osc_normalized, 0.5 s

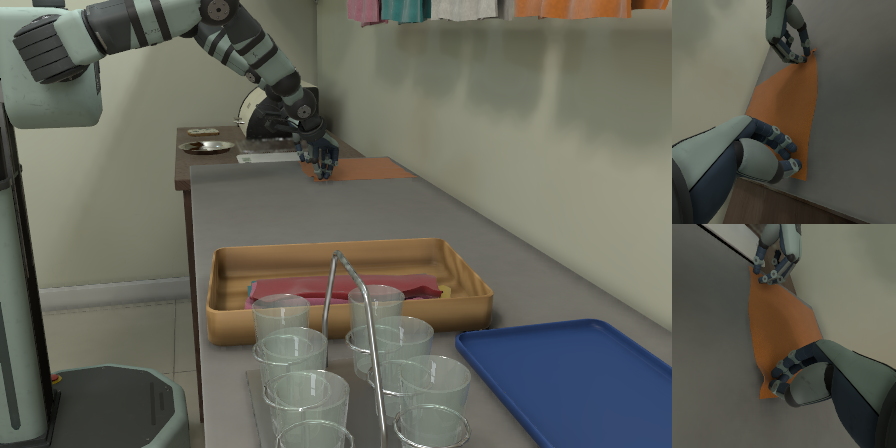R 608 -51 12, 1 0 -100, 77 64 1, 1, tips 13 33 103, 19 47 104, 5 46 104, -8 35 50. L 621 153 13, 1 -1 -100, -64 77 -2, 8, tips 13 -29 104, 20 -49 105, 5 -49 105, -8 -34 56. Base. Camera 214 -1466 342, 28 91 -29, 96 -29 0

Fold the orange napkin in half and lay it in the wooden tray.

[-0.072, 0.004, -0.003, 0.000, 0.000, 0.000, 0.88, 0.003, -0.011, 0.004, 0.006, 0.000, 0.002, 0.000, 0.010, 0.010, 0.000, -0.005, 0.014, -0.075, 0.006, 0.001, 0.000, 0.000, 0.000, 0.80, 0.000, 0.000, 0.000, 0.000, 0.000, 0.000, 0.000, 0.000, 0.000, 0.000, 0.000, 0.000, 0.000, 0.000, 0.000]
